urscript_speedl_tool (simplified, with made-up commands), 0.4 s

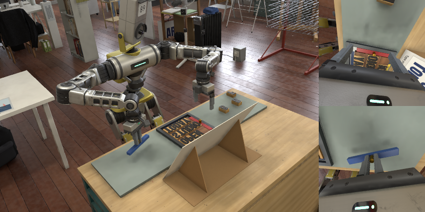R -181 819 1086, 0 100 0, -55 0 -84, 13. L 152 782 1313, 0 100 0, 60 0 -80, 104. Base. Camera 904, -5 51 86, 100 10 0

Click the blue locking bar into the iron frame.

right: speedl(in_tool([0.010, -0.300, 0.002, 0.00, 0.01, 0.37]), a=5)
right: rq_move(239)
left: speedl(in_tool([0.183, -0.084, -0.178, 0.00, 0.00, 0.00]), a=5)
left: rq_move(15)
set_base([0.000, 0.000, 0.000])
